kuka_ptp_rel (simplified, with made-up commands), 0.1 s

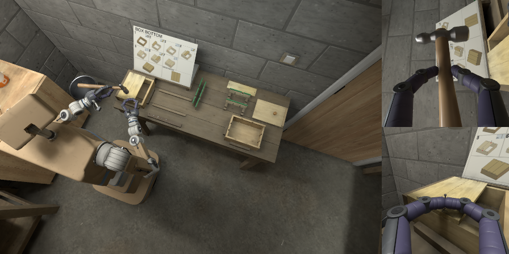R joints 3 22 -51 101 17 0 106, 433 -46 87, 82 57 1, 57 -82 0, 0, tips 0 -7 130, 0 5 130. L joints -2 14 -37 126 2 -21 5, 410 20 221, 79 -61 7, 9 0 -100, 15, tips 0 15 145, 0 -17 145. Torso joints 512. Base. Camera -14 -662 1385, 29 12 -95, 35 -94 -1

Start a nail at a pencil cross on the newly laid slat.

L: PTP_REL {A1 0.77, A2 -1.33, A3 0.56, A4 4.34, A5 -0.11, A6 -0.86, A7 2.44}
L: GRIP(0.6)
